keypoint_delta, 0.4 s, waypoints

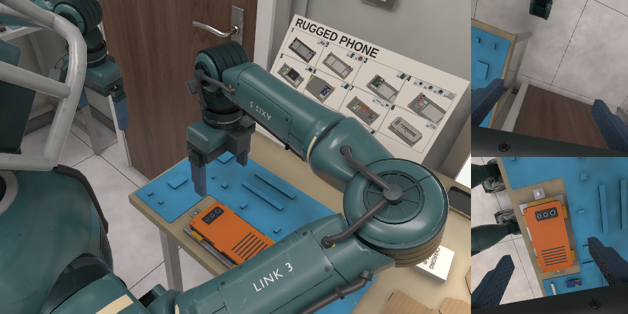R -8 488 486, 0 100 0, 68 0 73, 93. L -259 492 658, -1 100 2, -83 -2 56, 110. Base. Camera 1495, 2 68 73, 100 -3 0

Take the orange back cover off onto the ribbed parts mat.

R501562495500500500499500501 L500500500 B500500500
